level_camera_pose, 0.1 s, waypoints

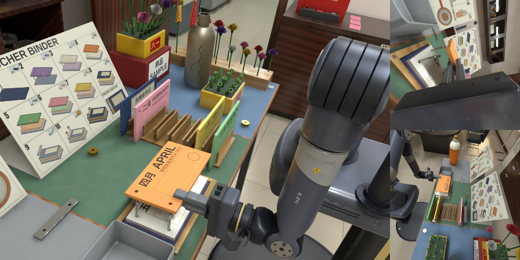R 27 521 484, -92 5 38, -4 -100 2, 7. Base. Camera 621, 7 58 81, 99 -11 0
R507630371408505538496400502007 B500500500

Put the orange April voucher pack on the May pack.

R507632371408504539497400502000
